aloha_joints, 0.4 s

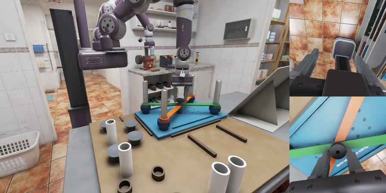R joints 36 50 10 116 -1 3 -96, 324 -378 953, -1 0 -100, -88 48 1, 41. L joints -1 22 15 104 0 39 1, 438 180 1137, 0 0 -100, 0 -100 0, 94. Torso joints 874. Base. Camera -108 -884 1192, 40 86 -32, 90 -43 -2
[-0.022, 0.379, 0.266, 1.823, 0.000, 0.675, 0.022, 1.00, 0.622, 0.878, 0.181, 2.032, -0.012, 0.059, -1.680, 0.43, 0.874, 0.000, 0.000, 0.000]

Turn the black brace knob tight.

[-0.022, 0.372, 0.268, 1.830, 0.000, 0.671, 0.022, 1.00, 0.662, 0.859, 0.201, 2.061, 0.015, 0.022, -1.747, 0.42, 0.874, 0.000, 0.000, 0.001]
